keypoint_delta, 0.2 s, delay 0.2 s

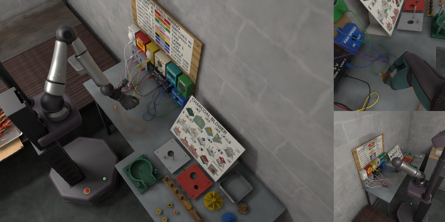R -166 1517 945, 34 75 57, 60 29 -75, 0, tips 18 35 125, 16 56 125, 7 45 62, -10 43 56, -22 42 51. Base. Camera 1634, 1 87 50, 100 -1 0

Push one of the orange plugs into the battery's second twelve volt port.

R494526528499501499494499506t501513496i502487495m500500500r500500500l501500500
